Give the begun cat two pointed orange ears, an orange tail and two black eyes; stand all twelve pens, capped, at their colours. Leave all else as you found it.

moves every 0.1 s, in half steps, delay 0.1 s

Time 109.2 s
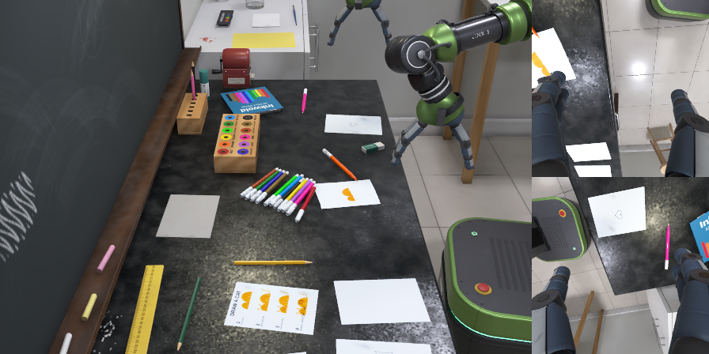C533 R556633614500600500402500519126t500425646i512574647m488574647e619552638 L581661511500600500598500481126t500575645i512426647m488426647e643582540

R503498502 L502498501
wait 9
R504492501e497490500 L503492502
R504478501e497476500 L503478502e497480500
R504460501e497460500 L503462502e497462500
R503450502e496448499 L502452501e496452499
R505454504e496448499 L502454501e496452499
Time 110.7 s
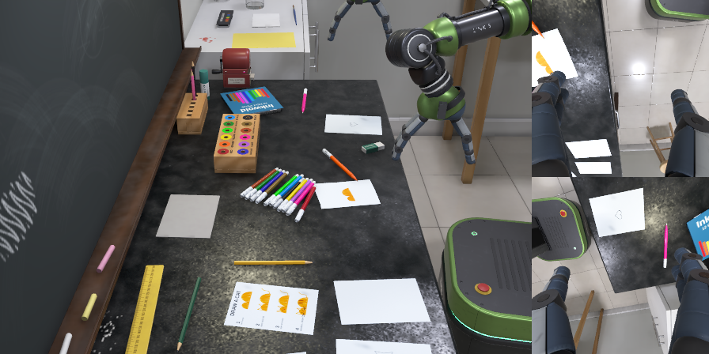C533 R556629614500600500402500519126t500425646i512574647m488574647e619550638 L581657511500600500598500481126t500575645i512426647m488426647e643579541

R505468504e496462499 L502468501e496466499
hold
hold
R502498501
hold
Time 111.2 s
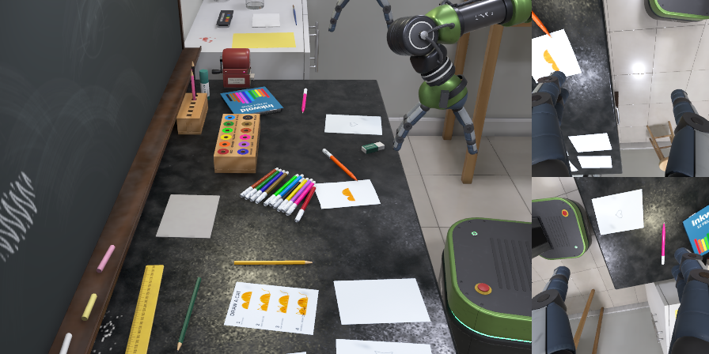C533 R556624614500600500402500519126t500425646i512574647m488574647e619543638 L581652511500600500598500481126t500575645i512426647m488426647e643573540

hold
R506500502t500501500i500499500m500499500 L502496504499498502500t500499500i500501500m500501500
R516512512501496498500t500509500i500491500m500491500 L499498514500494507500t500491500i500509500m500509500
R523524519502494497500t500512500i500488500m500488500 L500498517t500488500i500512500m500512500
R523522519t500511500i500489500m500489500 L501498513501496506500t500489500i500511500m500511500
Rt500510499i500490499m500490499 Lt500489500i500511500m500511500
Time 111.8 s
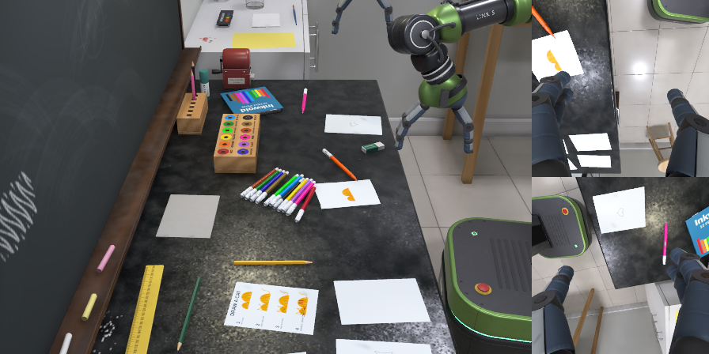C533 R557626615501600501402501518116t500433646i512566647m488566647e619544639 L581652513498600500599502483117t500568646i512434647m488434647e645573541

Rt500511500i500489500m500489500 Lt500489500i500511500m500511500
Rt500511500i500489500m500489500 Lt500489500i500511500m500511500
Rt500512500i500488500m500488500 Lt500489500i500511500m500511500
Rt500511498i500489497m500489497 L502498501t500489500i500511500m500511500
Rt500511493i500489492m500489492 Lt500489500i500511500m500511500
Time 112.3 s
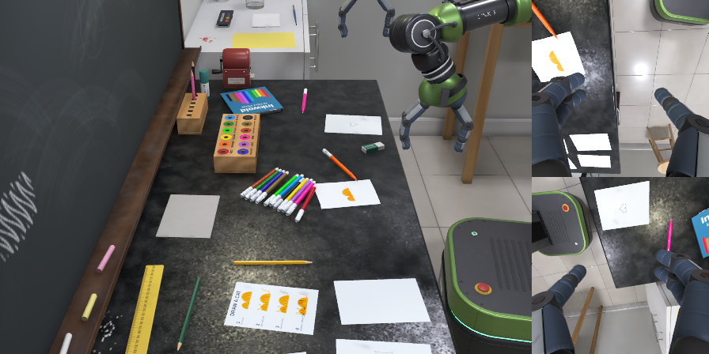C533 R559628616502600501401502517084t500449646i512550647m488550647e620545639 L581652513497600500599503484085t500552646i512450647m488450647e645573541

Rt500512487i500488486m500488486 L503498502t500489500i500511500m500511500
Rt500512486i500488487m500488487 Lt500489500i500512500m500512500
Rt500511490i500489491m500489491 L503498502t500488500i500512500m500512500
Rt500511495i500489496m500489496 Lt500488500i500512500m500512500
Rt500510498i500490498m500490498 Lt500487500i500513500m500513500
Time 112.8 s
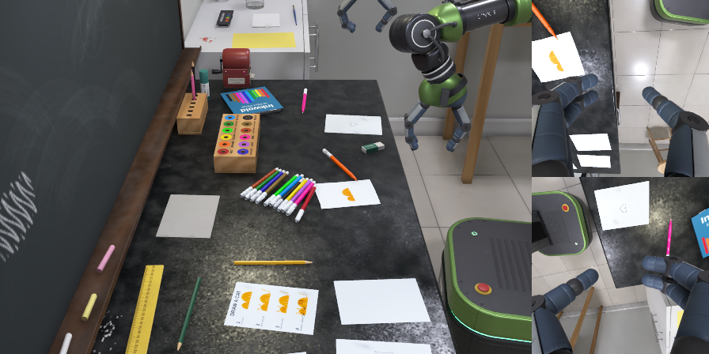C533 R559628616502600501401502517046t500467631i512531632m488531632e620545639 L581652514497600500599503484052t500535646i512466647m488466647e645573541

Rt500508499i500494499m500494499 Lt500494500i500505500m500505500
Rt500506500i500495500m500495500 Lt500491497i500507498m500507498
Rt500505500i500495500m500495500 Lt500480492i500516495m500516495
Rt500503498i500497499m500497499 Lt500496500i500505500m500505500
Rt500509495i500493497m500493497 Lt500495499i500504499m500504499
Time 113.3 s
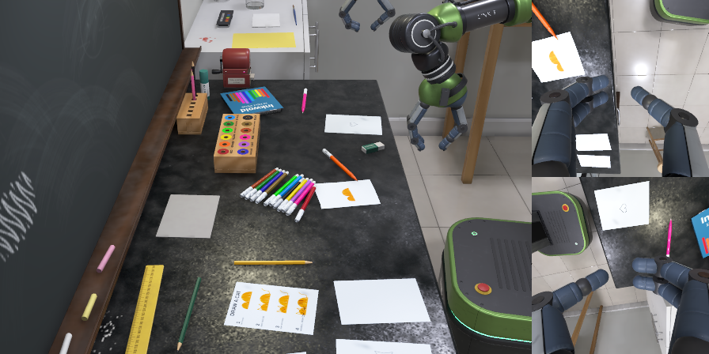C533 R559628616502600501401502517025t500479630i512521631m488521631e620545639 L581652514497600500599503484021t500519643i512480645m488480645e645573541

Rt500503498i500498499m500498499 Lt500489496i500509497m500509497
R508506506500498497500t500506498i500496499m500496499 L501494513500496507500t500505502i500497501m500497501
R518520516502496491500t500496503i500502502m500502502 L498490533499490519500
R531536528504492488500 L493484560500478530500
R548552540503488490500t500496503 L487480585505466531500
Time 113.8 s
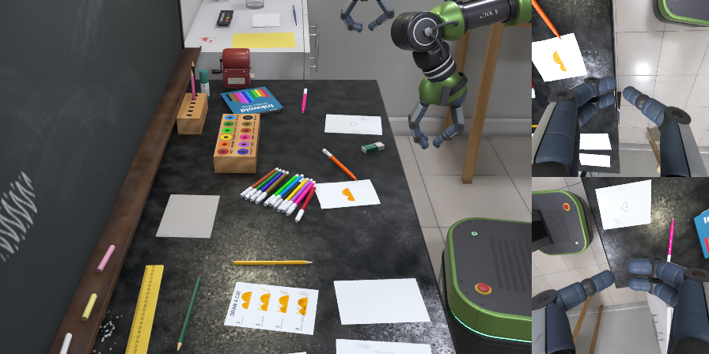C533 R560629617504600502401504516014t500485627i512516629m488516629e619544639 L580652516493600500599507486013t500515644i512484645m488484645e648574542

R563568553500484493500 L486472611511454528500
R575582563499478494500 L486464631518444523500
R577580564499478502500 L493458634521440515500
R571570559499480512500 L501458620522446507500
R565558553497482520500 L507460602524454501500
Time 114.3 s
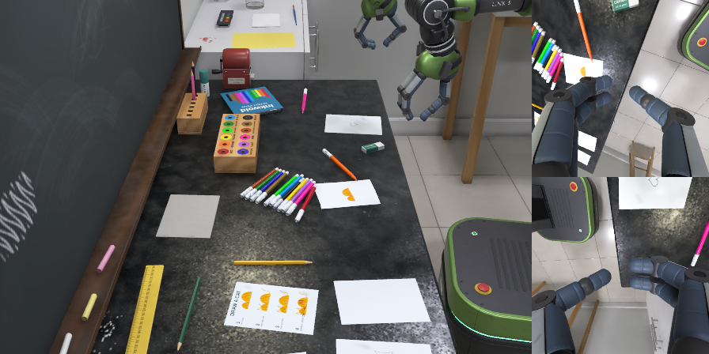C533 R572645628509600503400509503020t500481630i512518631m488518631e625551643 L577646539473596500594526522022t500520645i512481646m488481646e660576547

R565552553496482522500 L512458595525456496500
R574558562497480510500 L521448607528452489500
R586564573500476500500 L533438621533448482500
R592564580502474491500 L543428628536448472500
R599560585502474491500 L554424626537454463500
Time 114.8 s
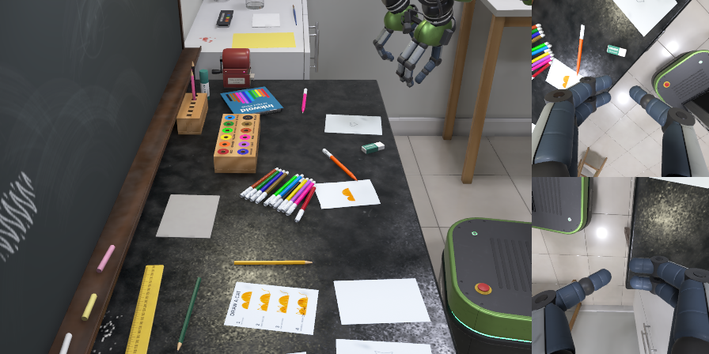C533 R587658641499600501401499488020t500481630i512518631m488518631e649567650 L580635563476597509580514559022t500520645i512481646m488481646e666576548

R602552587502476491500 L561418619535460456500
R602544587500476493500 L570416614534466450500
R594532581500480493500 L578416607530474445500
R584522572501482496500 L583414600528482441500
R567512557501486496500 L587414594523492438500
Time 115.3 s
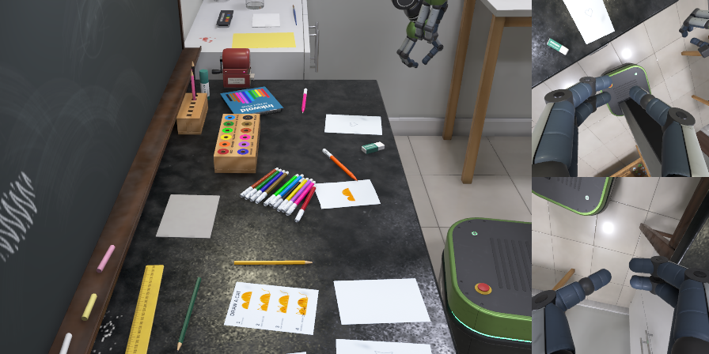C533 R609670660505600501405505469020t500481630i512518631m488518631e665573656 L594618590503596529556475579022t500520645i512481646m488481646e668576548

R551508542501490498500 L587416588519498437500
R528504523 L584424579515504442500
L574432569512508447500
L561446552509510457500
L544460538506508468500
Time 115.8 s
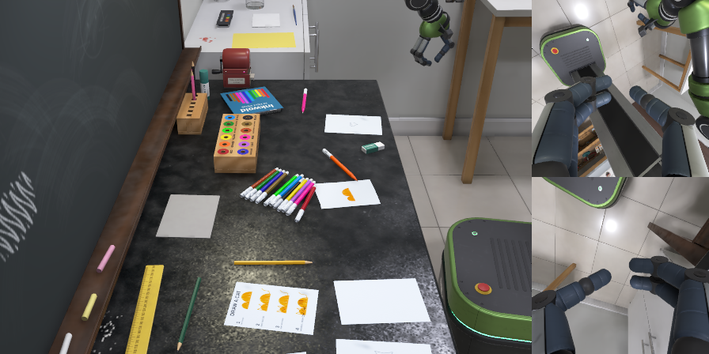C533 R619672669507600502407507463020t500481630i512518631m488518631e674575657 L613600609542581540536444575022t500520645i512481646m488481646e665576548

L525476521
L511490508
L504498501501500498500
hold
hold
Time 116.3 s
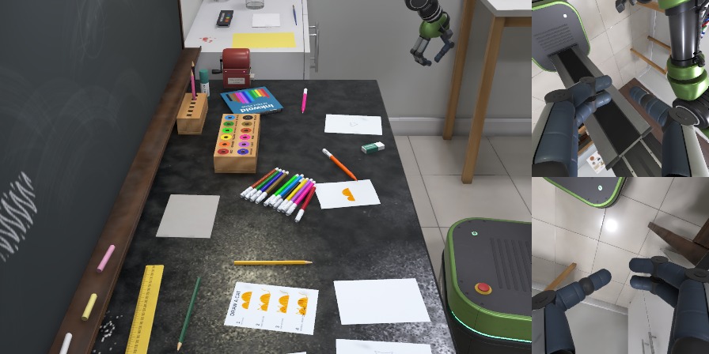C533 R619672669507600502407507463020t500481630i512518631m488518631e674575657 L619595614555573540530438572022t500520645i512481646m488481646e664576549

hold
hold
hold
L501500498
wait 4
B503505500
B506512501
B510519501
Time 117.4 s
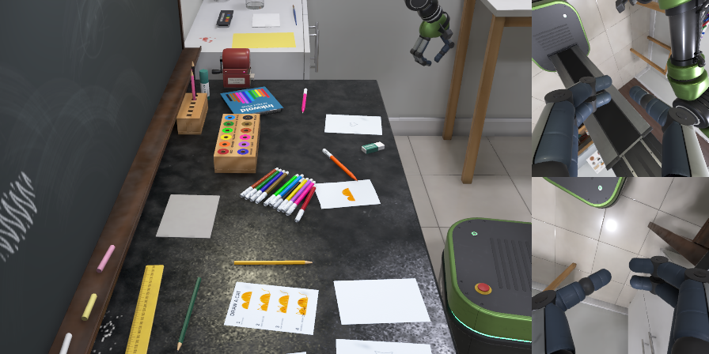C533 R619672668506600502407507463020t500481630i512518631m488518631e674575656 L619595614555573541530438572022t500520645i512481646m488481646e663576548

B514526502
B518533502
B522540503
B524545503
B527549503
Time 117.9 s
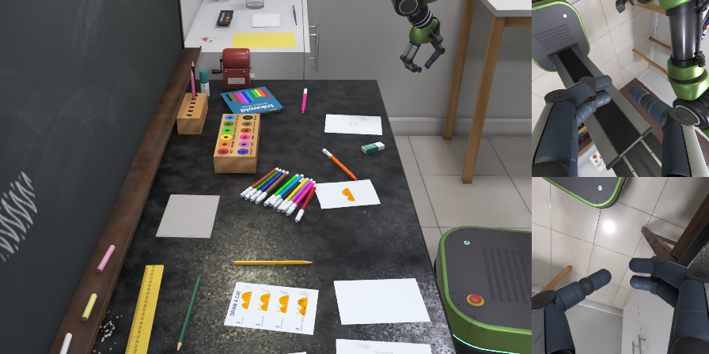C533 R607672655506600502408507462020t500481630i512518631m488518631e662575643 L608595600554573541529438573022t500520645i512481646m488481646e653576535

B529553503
B531557504
B532560504
B533562504
B534563504
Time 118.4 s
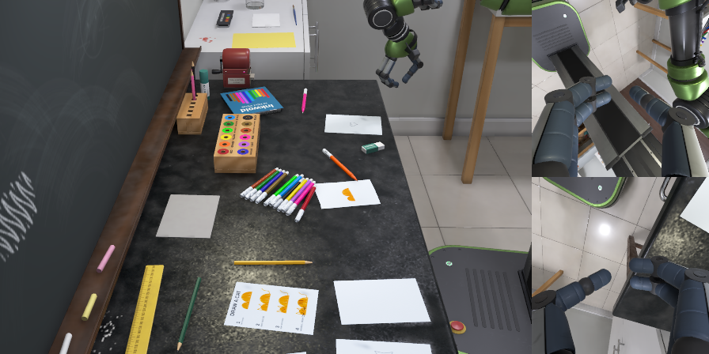C533 R585672628507600502408507461020t500481630i512518631m488518631e641575617 L586595573554573542528438573022t500520645i512481646m488481646e632576509

B534563505
B533562504
B532561504
B531558504
B530555504
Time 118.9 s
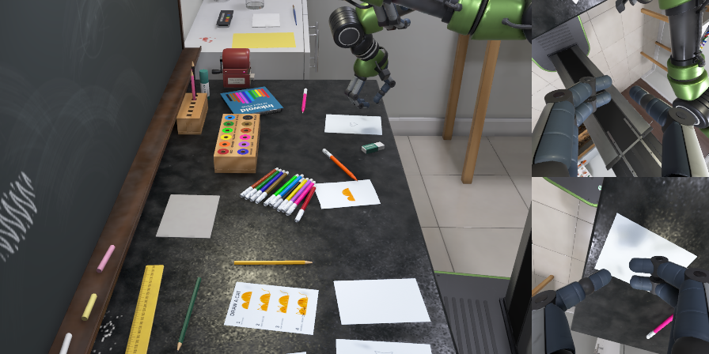C533 R561672596507600503409507460020t500481630i512518631m488518631e616575586 L562595541553573543527437573022t500520645i512481646m488481646e610576478

B528550503
B525546503
B522541503
B518535502
B515528502
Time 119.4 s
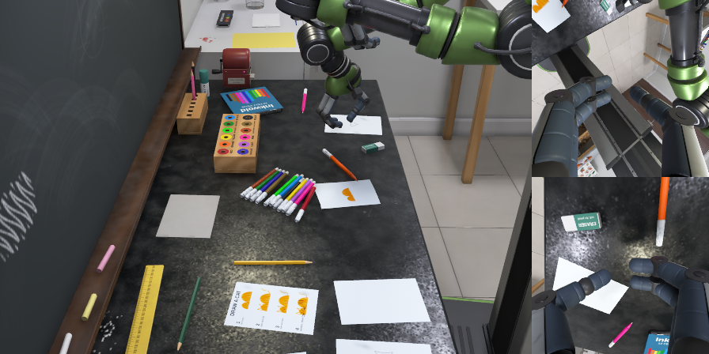C533 R541672571507600503409507458020t500481630i512518631m488518631e597575562 L544595516553573543526437573022t500520645i512481646m488481646e592576453

B511521502
B508514501
B504506500
hold
hold
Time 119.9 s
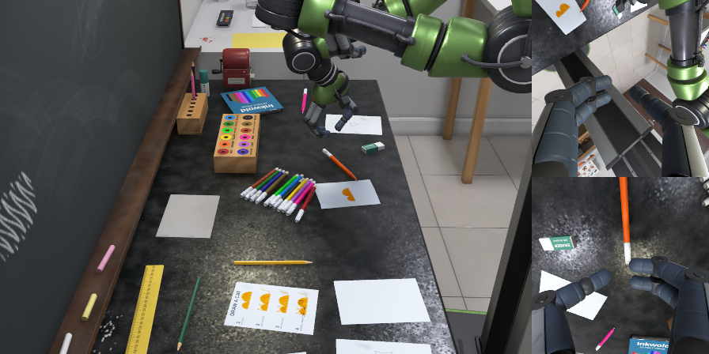C533 R534672561507600503409507458020t500481630i512518631m488518631e590575553 L537595506553573544526437574022t500520645i512481646m488481646e585576444

hold
hold
hold
R496514495
R495528494501500498500
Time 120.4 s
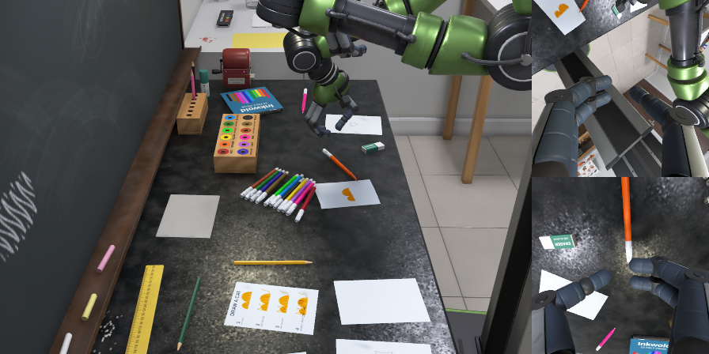C533 R534672562506600503409507458020t500481630i512518631m488518631e590575553 L537595507553573543526438574022t500520645i512481646m488481646e585576444

R495538494
R496540492502498497500
R495540494
R493540492502498497500
R495542494
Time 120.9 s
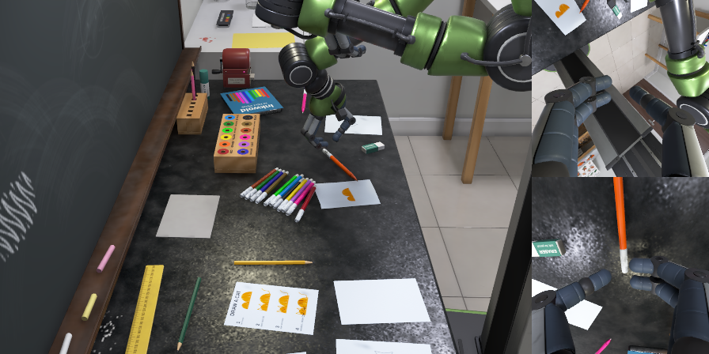C533 R533680560508600504410509458020t500481630i512518631m488518631e581573552 L537595507553573543526438574022t500520645i512481646m488481646e585576444

R496540495
R500528497
R501516498
hold
hold
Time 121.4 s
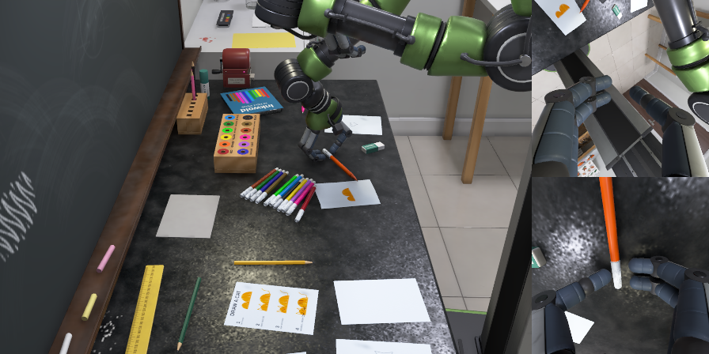C533 R532687559509599505410510457019t500481630i512517630m488517630e569570552 L537595507553573544526438574022t500520645i512481646m488481646e585576444

hold
Ri500502502m500502502
hold
Rt500504500i500498502m500498502
Rt500505500i500497502m500497502
Rt500505500i500497501m500496501
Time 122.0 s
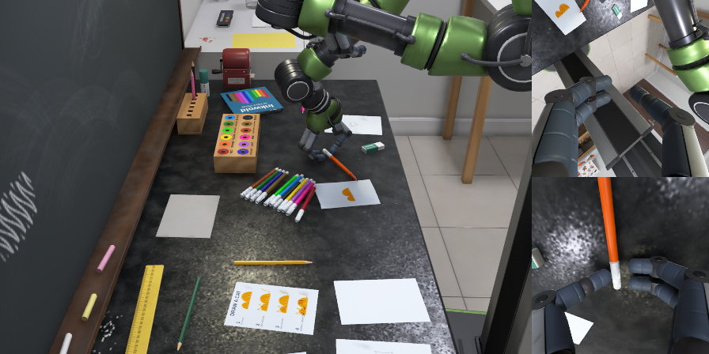C533 R531687559509600504410510457018t500481630i512516629m488516629e569569552 L537595507553573544526438574022t500520645i512481646m488481646e585576444

Rt500505500i500496501m500496501
Rt500505500i500496501m500496501
Rt500505500i500496501m500496501
Rt500501500i500496501m500496501
Rt500501499i500500499m500500499
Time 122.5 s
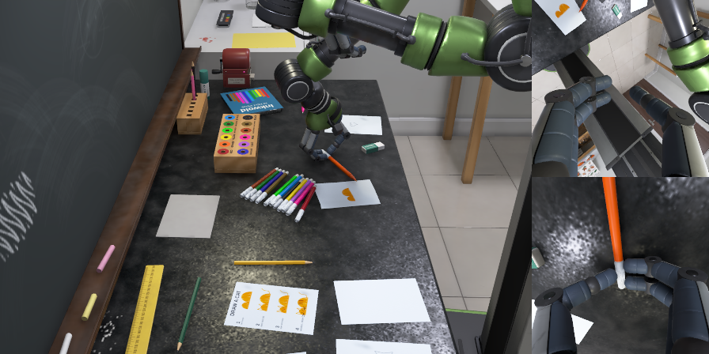C533 R532687559509600504410510457006t500488630i512511630m488511630e569569552 L537595507553573544526438574022t500520645i512481646m488481646e585576444

Rt500503498i500499499m500499499
hold
hold
hold
R504492501 L498512496
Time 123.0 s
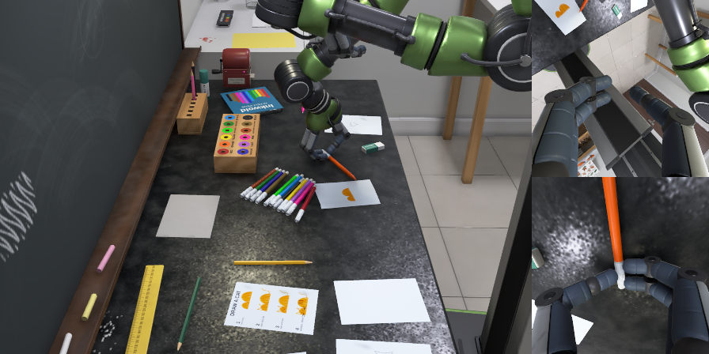C533 R532687559509599504410510457005t500489629i512511629m488511629e569569551 L537595507553573544526438574022t500520645i512481646m488481646e585576444

R506480499 L493526490500498500500
R502460494495500506500 L493542490
R501440486489500515500i500498499m500498499 L499548494499498502500
R501426471480498527500 L507542500
R501414458471498536500 L512530507
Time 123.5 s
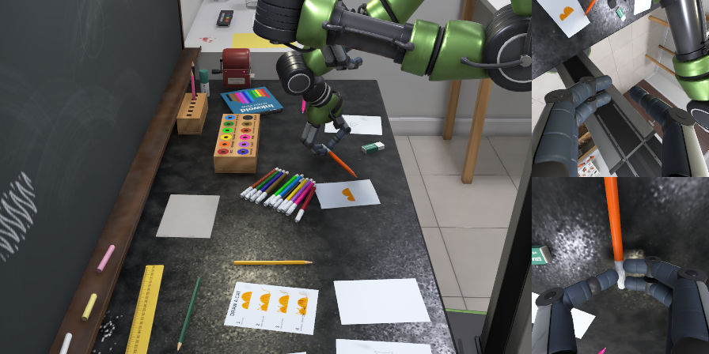C533 R531682558506600502410506457005t500489629i512511630m488511630e580573552 L536601505552573544525437574022t500520645i512481646m488481646e585576444

R497400443460494540500i500498499
R492388432453490540500 L506506505
R490380426451484536500
R487378423452482535500
R487376423452478532500
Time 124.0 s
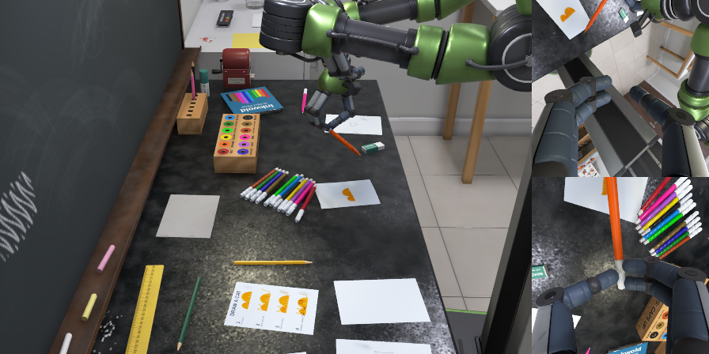C533 R530660545479594473416469456004t500490629i512511630m488511630e609576553 L537605506552573544525438574022t500520645i512481646m488481646e586576444

R487378423453474530500
R488380425456470530500
R487384426457468528500
R489396435464470526500m500497499 L503500500
R490412446469472522500
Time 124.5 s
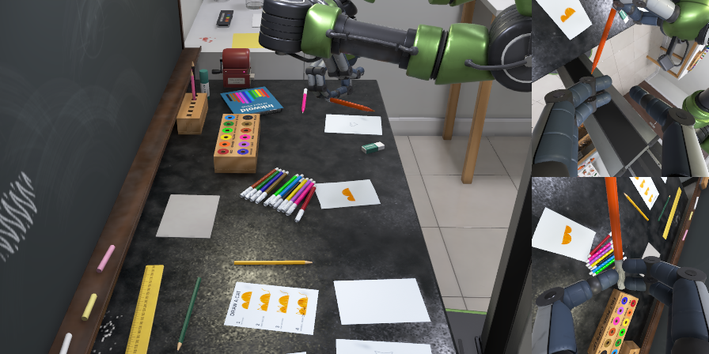C533 R526633528469573439435437457004t500490629i512511630m488511630e618575553 L537605506552573544525438574022t500520645i512481646m488481646e586576444

R494436458478480516500
R496456472485486511500i500498499m500498499
R499476484491492506500
R500488493
hold
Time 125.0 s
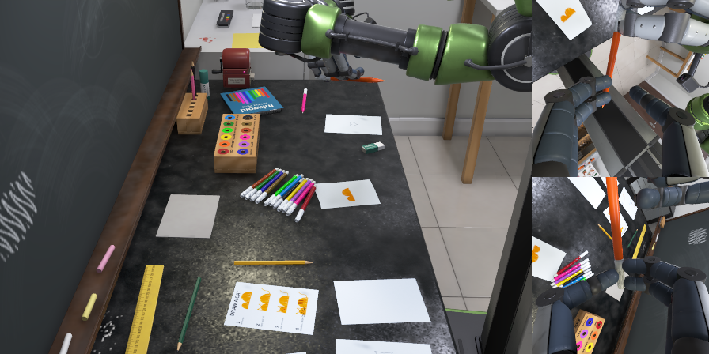C533 R524619519471559424449424460004t500490629i512511630m488510630e618575553 L537605506552573544525438574022t500520645i512481646m488481646e586576444

hold
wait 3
R504498501
hold
hold
hold
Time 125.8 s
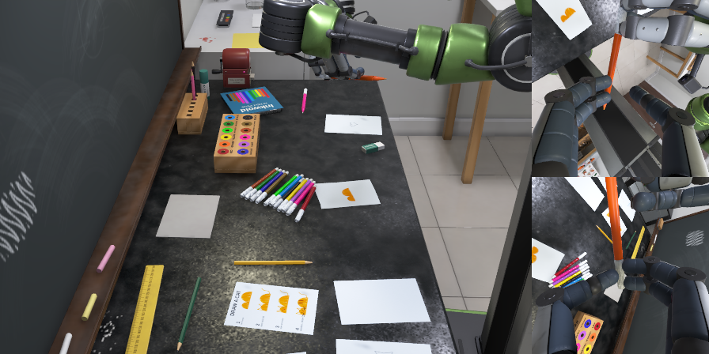C533 R524618519472558424450423460004t500490629i512511630m488510630e618575553 L537605506552573544525438574022t500520645i512481646m488481646e586576444

L504508501503504502500
L507516500505506504500
L507522500506510505500
L508522499506510505500
L507522500506510505500
L507522500506510505500
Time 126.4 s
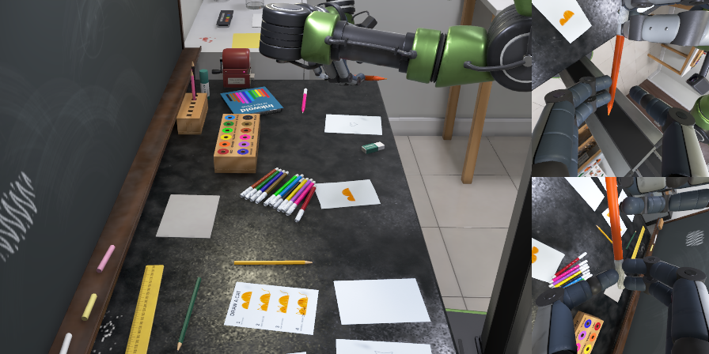C533 R524618519472558424450423460004t500490629i512511630m488510630e618575553 L538609507552573544530436571022t500520645i512481646m488481646e586576444

L507516500
L506510499502504504500
hold
L503502500
hold
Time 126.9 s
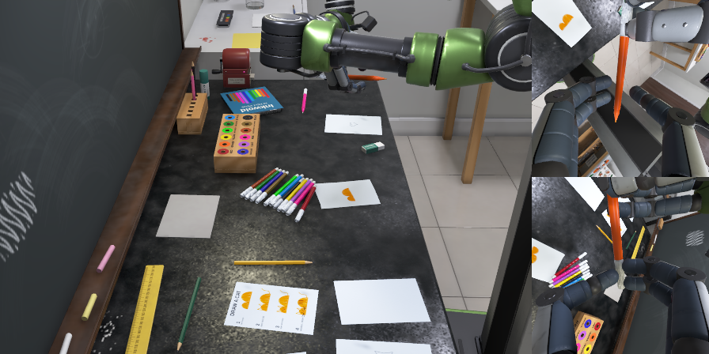C533 R524618519472558424450423460004t500490629i512511630m488510630e618575553 L539612507552573543535435567022t500520645i512481646m488481646e586576444

hold
Lt500495500i500504500m500504500
hold
Lt500495500
Lt500495500i500504500m500504500
Li500504500m500504500
Lt500497499i500501500m500501500
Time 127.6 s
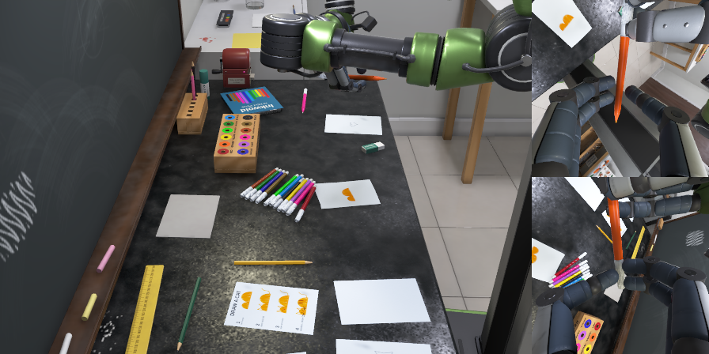C533 R524618519472558424450423460004t500490629i512511630m488510630e618575553 L539612507552573543535435567011t500514645i512486646m488486646e586576444

Lt500490496i500507498m500507498
Lt500499500i500501500m500501500
Lt500495499i500504499m500504499
Rt500501500m500497498 Lt500492496i500507497m500507497
Lt500490495i500508497m500508497
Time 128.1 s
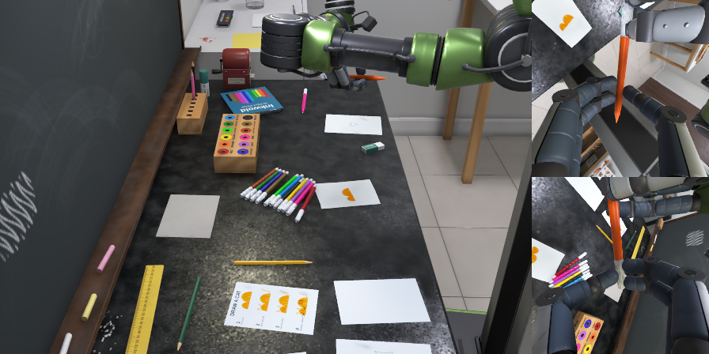C533 R524618519472558424450423460004t500490629i512511630m488510630e618575553 L539612507552573543535435567006t500511645i512488646m488488646e586576444

Lt500492496
Li500507498
Lt500492497
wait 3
Lt500493497m500506498
hold
Lt500494498i500506498
hold
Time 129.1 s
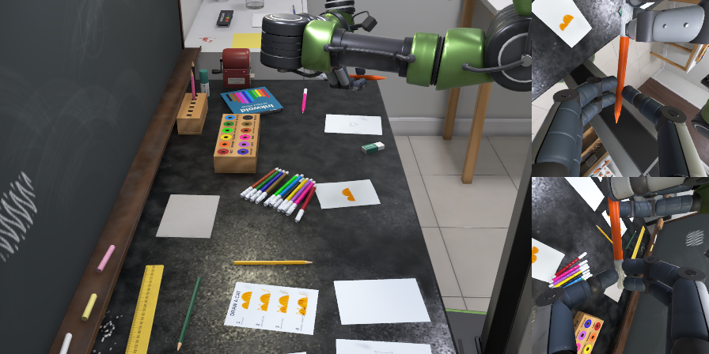C533 R524618519472558424450423460004t500489629i512510630m488510629e618575553 L539612507552573543535435567004t500510644i512488646m488488646e586576444

Lt500487494i500511495m500511496
Lt500477487i500519491m500518492
Lt500471482i500524488m500523488
Lm500523488
Lt500473483i500524488
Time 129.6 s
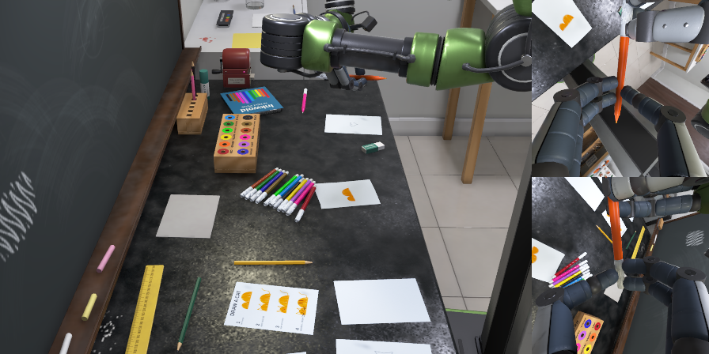C533 R524618519472558424450423460004t500489629i512510630m488510629e618575553 L539612507552573543535435567002t500508643i512489646m488489646e586576444

Rt500502499i500498498m500498499 Lt500475484i500524487m500524487
hold
hold
R503502500i500498499 L503502500
R503510500e500510500 L503510500e497510500
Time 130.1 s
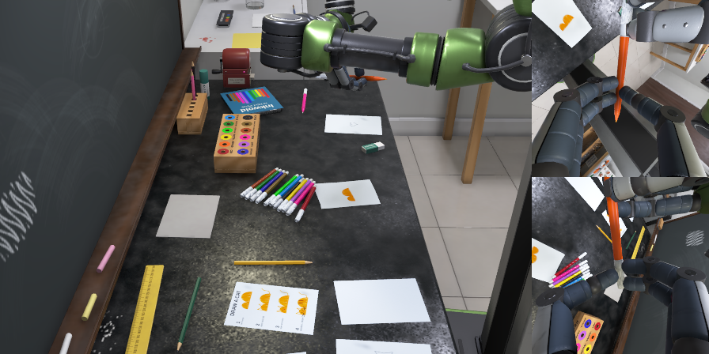C533 R524618519472558424450423460004t500489629i512510629m488510629e618575553 L539612507552573543535435567001t500507642i512489646m488489646e586576444

R503522500e500524500 L503522500t500479489i500522489m500522489e497524500
R501536498i500499500e500540500 L500536500t500488493i500512494m500512494e497540500
R503500500e500512500 L503500500t500512508i500494505m500493505e500512500
Re500486500 Lt500508507i500497504m500496504e500486500
L503480500m500498503
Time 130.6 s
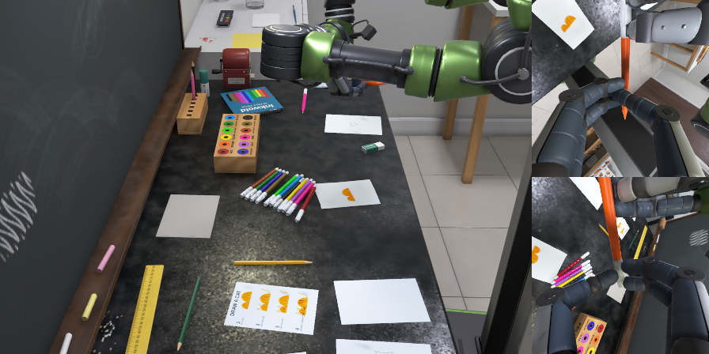C533 R524621519472558424450423460003t500489629i512509629m488510630e618580553 L539615507552573543535435567000t500500640i512495645m488495644e586581444

R503498500m500498499 Lt500505503m500499501
Lt500490494i500511495m500511495
Lt500478486i500520490m500520490
Lt500473481i500524486m500523486
Lt500476483i500521487m500521488
